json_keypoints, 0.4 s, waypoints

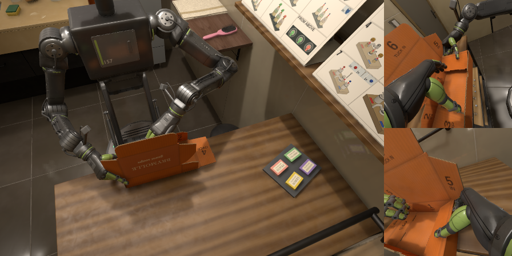R 490 -96 893, 16 84 -52, 99 -16 5, 69, tips 18 -10 123, 15 105 124, 6 43 74, -10 40 66, -21 39 60. L 427 56 932, 1 -18 -98, -44 88 -16, 96, tips 15 15 121, 21 -109 122, 4 -108 124, -13 -109 120, -28 -107 100. Base. Camera 963 -26 1734, -55 23 -81, 35 93 3
{"right": {"points": [470.6, -196.9, 955.0, 445.8, -89.0, 890.8, 533.7, -102.9, 895.3], "thumb": [17.7, -9.8, 123.0], "index": [15.2, 105.2, 123.9], "middle": [6.2, 43.5, 74.2], "ring": [-10.0, 39.8, 66.4], "little": [-21.1, 38.8, 59.6]}, "left": {"points": [425.7, 77.0, 1050.5, 401.1, 106.8, 922.9, 452.2, 4.4, 941.9], "thumb": [15.0, 14.9, 121.5], "index": [20.7, -109.0, 122.2], "middle": [4.2, -107.8, 123.8], "ring": [-12.5, -109.5, 119.5], "little": [-28.1, -107.2, 100.4]}, "base": [0.0, 0.0, 0.000]}

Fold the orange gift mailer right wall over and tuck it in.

{"right": {"points": [469.3, -196.0, 951.2, 452.8, -90.4, 885.0, 526.2, -101.9, 890.4], "thumb": [1.2, -5.7, 121.9], "index": [15.6, 105.2, 124.0], "middle": [6.6, 43.2, 74.6], "ring": [-9.9, 39.9, 66.8], "little": [-20.7, 38.7, 59.6]}, "left": {"points": [431.8, 76.4, 1051.8, 422.4, 89.3, 921.6, 459.2, -5.1, 952.8], "thumb": [14.9, -1.6, 126.2], "index": [20.7, -97.5, 126.4], "middle": [4.2, -101.2, 126.3], "ring": [-12.5, -101.1, 121.7], "little": [-28.1, -99.8, 105.0]}}
